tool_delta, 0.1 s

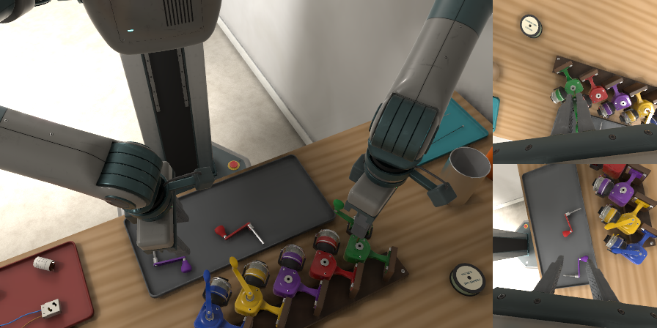R -112 712 385, 13 97 20, 9 19 -98, 50. L 206 691 389, 0 100 0, -62 0 -78, 9. Camera 825, 0 80 61, 100 0 0

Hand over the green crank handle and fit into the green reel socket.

R472505528486487487500 L500500500500500500491
